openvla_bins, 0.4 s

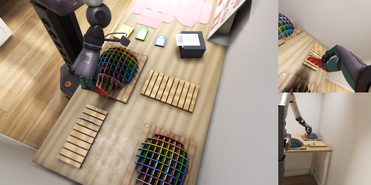R -168 -27 650, -9 57 82, -36 75 -56, 0, tips 15 41 124, 23 54 125, 6 53 125, -10 43 56, -22 42 51. Base. Camera 754, 3 -44 -90

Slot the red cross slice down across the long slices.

156 62 161 130 130 127 0 128 128 128 128 128 128 128 128 128 128 128 128 128 128 128 128 128 128
